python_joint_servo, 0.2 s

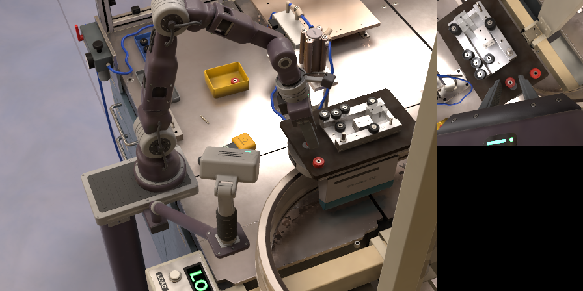R joints 2 7 -11 116 -1 40 9, 449 -131 220, 28 -10 -96, -36 -93 0, 43. Camera -138 -1146 1457, 22 64 -74, 93 -37 -4
arm.servo_j([0.032, 0.116, -0.196, 2.028, -0.025, 0.704, 0.159])
arm.gripper.move(0.043)

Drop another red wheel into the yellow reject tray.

arm.servo_j([0.028, 0.142, -0.197, 2.051, -0.032, 0.660, 0.168])
